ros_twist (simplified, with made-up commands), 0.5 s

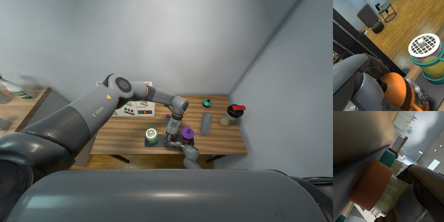R 408 -5 871, 93 33 -14, -33 94 1, 32, tips 18 9 123, 25 65 127, 6 50 125, -13 56 120. L 380 -24 963, 0 -1 -100, 93 -37 0, 70, tips 20 -4 123, 28 -91 125, 6 -91 125, -14 -43 56. Base. Head 0 58. Camera 119 0 1650, 53 0 -85, 0 -100 0

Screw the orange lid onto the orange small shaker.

right_twist: {linear: {x: 0.000, y: -0.001, z: 0.000}, angular: {x: 0.00, y: 0.00, z: 0.00}}
right_gripper: {position: 0.043}
right_thumb: {thumb_x: 0.000, thumb_y: -0.027, thumb_z: 0.000}
right_index: {index_x: 0.003, index_y: 0.030, index_z: 0.001}
right_middle: {middle_x: 0.000, middle_y: 0.025, middle_z: 0.002}
right_ring: {ring_x: -0.002, ring_y: 0.026, ring_z: 0.002}
left_twist: {linear: {x: 0.000, y: 0.000, z: 0.000}, angular: {x: 0.00, y: 0.00, z: 0.00}}
left_gripper: {position: 0.083}
left_thumb: {thumb_x: 0.002, thumb_y: 0.035, thumb_z: 0.001}
left_index: {index_x: 0.002, index_y: -0.026, index_z: 0.000}
left_middle: {middle_x: 0.000, middle_y: -0.025, middle_z: 0.000}
left_ring: {ring_x: 0.000, ring_y: 0.001, ring_z: 0.004}
cmd_vel: {linear: {x: 0.000, y: 0.000}, angular: {z: 0.000}}
head: {pan: 0.00, tilt: 0.00}
